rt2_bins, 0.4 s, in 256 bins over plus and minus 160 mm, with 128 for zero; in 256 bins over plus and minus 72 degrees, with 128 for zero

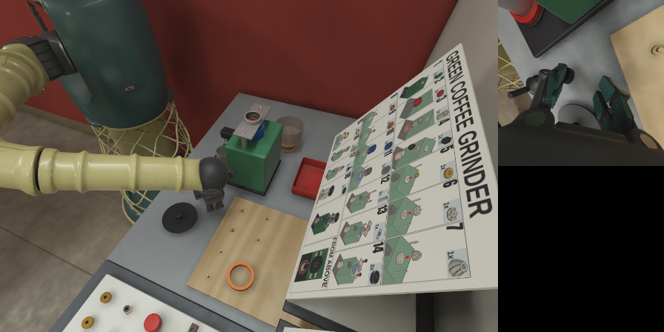R 651 64 799, -39 7 -92, 90 -17 -39, 58. Camera 1130 -86 1491, -56 35 -75, 55 84 -2

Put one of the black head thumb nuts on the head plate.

0 126 127 126 123 106 122 122
